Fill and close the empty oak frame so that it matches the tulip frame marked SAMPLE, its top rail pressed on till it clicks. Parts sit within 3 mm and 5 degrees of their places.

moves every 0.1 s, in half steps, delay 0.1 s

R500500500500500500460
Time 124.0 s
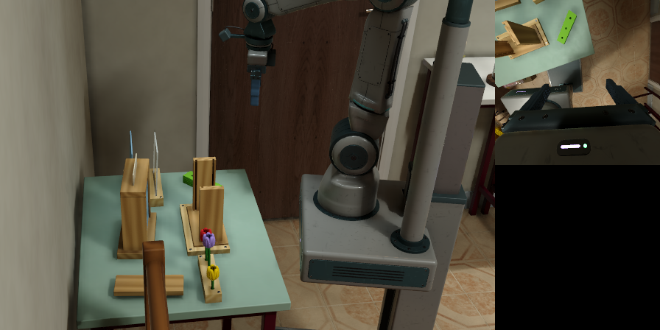C530 R513678650500600500506500600110e581590603

R492514498500504500460
R483534495500510500460
R467560491500518500480
R456580486500524500500
R450594485500528500500
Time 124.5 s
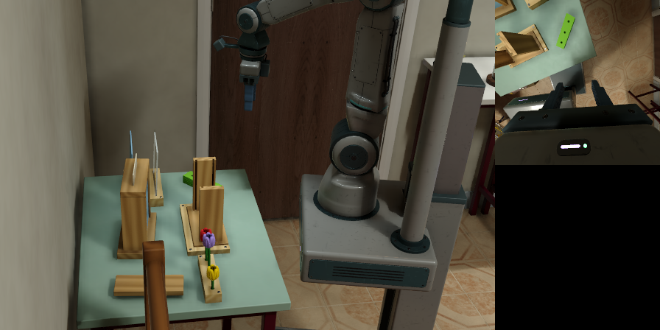C530 R508687648500600500515500599054e575590604

R450596485500528500500
R450596485500528500500
R450594487501528502500
R450596487501528502500
R450596485499528502500
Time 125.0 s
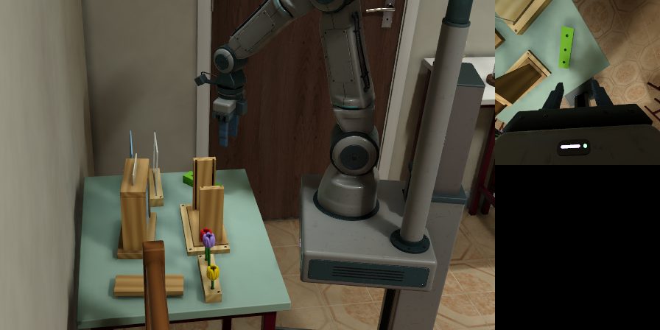C530 R495713644501600500540500592054e550593607

R450590487500528500500
R454582488502526501500
R463566490501520502500
R477546492499514502500
R486526496499508502500
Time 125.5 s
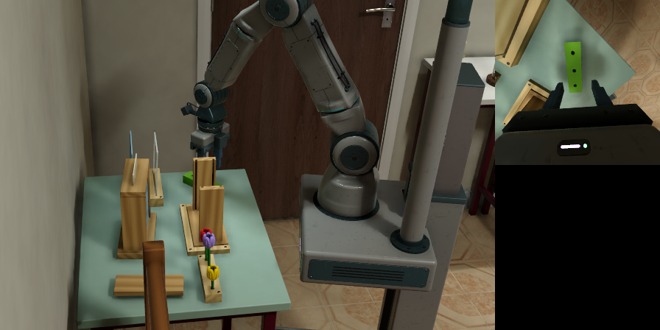C530 R484734641501600500559499581054e525602610

hold
hold
hold
R500502500
R501520498
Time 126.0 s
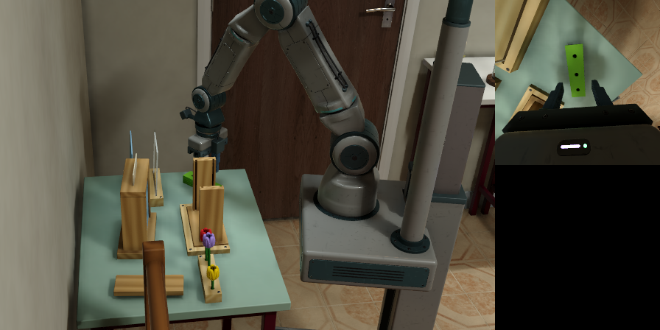C530 R483736641500600500561500579054e522604610

R502536499
R502540499
R502534501
R500520500
R500508500
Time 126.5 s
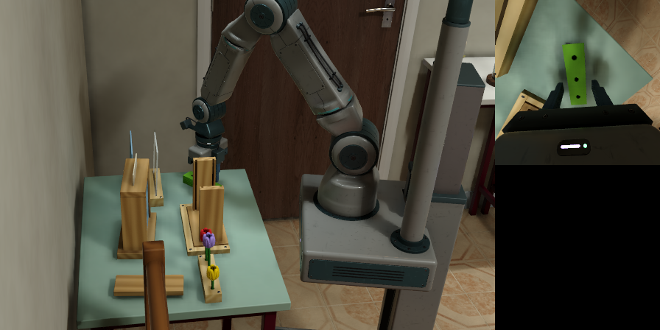C530 R483744640500600500561500579054e517608613

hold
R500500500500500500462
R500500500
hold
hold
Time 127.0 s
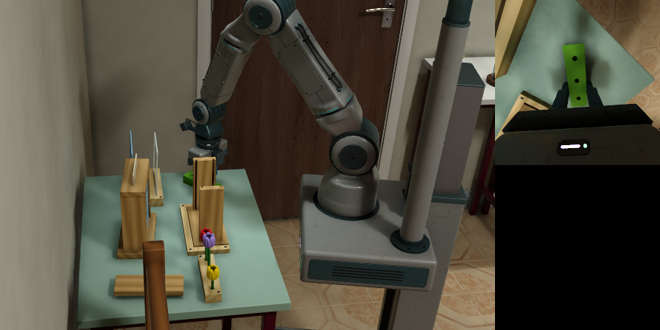C530 R483744640500600500561500579029e516609613

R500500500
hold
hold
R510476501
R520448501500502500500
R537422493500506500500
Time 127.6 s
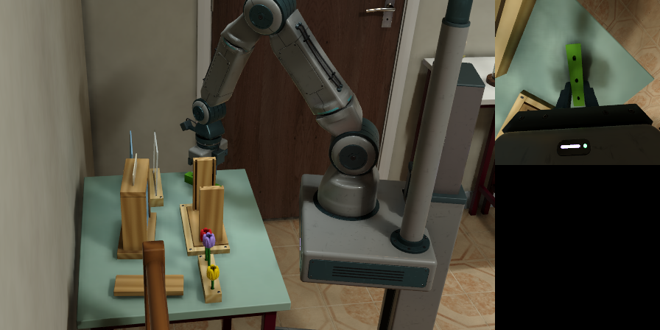C530 R484743640500600500561500579022e518608613

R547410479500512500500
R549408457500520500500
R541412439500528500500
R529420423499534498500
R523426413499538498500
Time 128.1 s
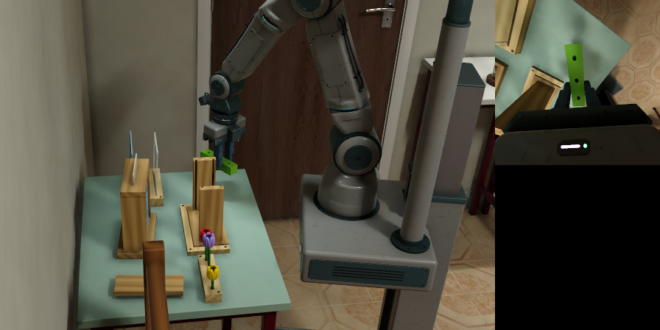C530 R494721633499600500571500570023e543594604

R518430408498538499500
R519432406500538500500
R516432407500540500500
R513434406498540499500
R497444404498538499500
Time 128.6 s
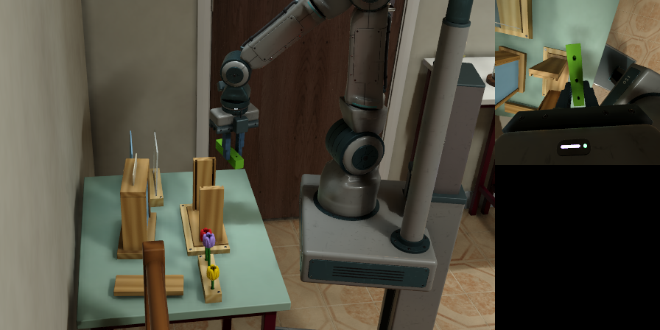C530 R500702609500600501591500542022e570590604

R477462407498536499500
R448498432498524499500
R432530461498510499500
R436538483
R457528491
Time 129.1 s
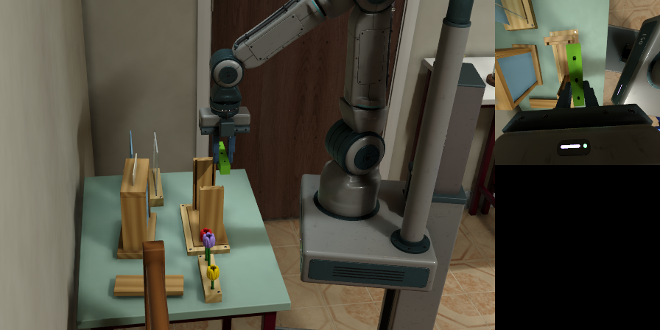C530 R492697591500600500598500518022e565590600

R480512497
hold
hold
hold
R501510502
R501520502
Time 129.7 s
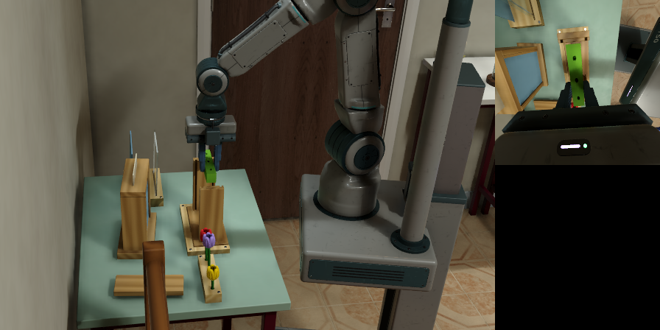C530 R486700589500600499598500518022e558591598

R499534502
R500546500
R500562500
R500572500
R500576500
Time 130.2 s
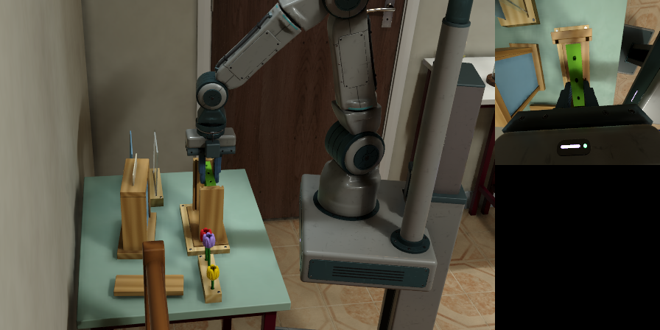C530 R486711590500600499598500518022e551592595

R500576500
R500576500
R500574500
R500564500
R500550500
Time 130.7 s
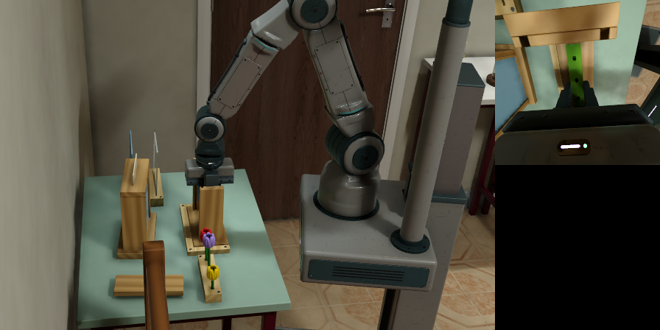C530 R486731590500600500598500518022e534598591

R500534500
R500524500
R500514500
hold
hold
